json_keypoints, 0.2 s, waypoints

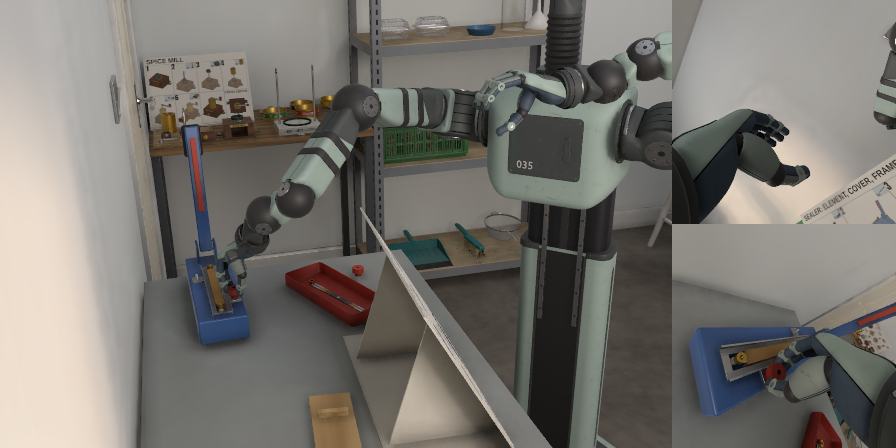R 539 -476 82, -1 -1 -100, -21 -98 1, 18, tips 13 24 104, 20 54 106, 5 54 105, -8 36 47. L 435 3 452, 59 -50 -64, -49 41 -77, 49, tips 12 -8 104, 17 -70 105, 4 -70 105, -11 -71 102. Base. Camera 1567 433 755, -78 -50 -37, -53 85 -4
{"right": {"points": [539.4, -474.7, 202.2, 542.6, -457.1, 82.0, 534.5, -494.3, 82.3], "thumb": [12.6, 23.6, 104.3], "index": [19.7, 54.3, 105.5], "middle": [5.1, 54.3, 104.5], "ring": [-8.2, 35.7, 46.8]}, "left": {"points": [363.8, 62.1, 528.5, 417.5, 16.7, 425.3, 451.6, -11.3, 478.5], "thumb": [12.4, -8.5, 104.1], "index": [17.3, -70.1, 105.3], "middle": [3.8, -70.3, 105.4], "ring": [-10.7, -71.1, 102.1]}, "base": [0.0, 0.0, 0.000]}

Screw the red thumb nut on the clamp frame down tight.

{"right": {"points": [539.6, -474.3, 202.4, 541.8, -455.9, 82.3, 535.5, -494.7, 82.6], "thumb": [12.9, 21.9, 104.4], "index": [19.4, 54.2, 105.3], "middle": [5.2, 55.5, 104.7], "ring": [-8.2, 36.2, 46.8]}, "left": {"points": [362.9, 61.9, 528.7, 416.7, 16.7, 425.5, 450.8, -11.5, 479.0], "thumb": [12.5, -8.3, 104.1], "index": [17.3, -70.3, 105.3], "middle": [3.8, -70.5, 105.4], "ring": [-10.7, -71.3, 102.1]}, "base": [0.4, 0.0, 0.000]}
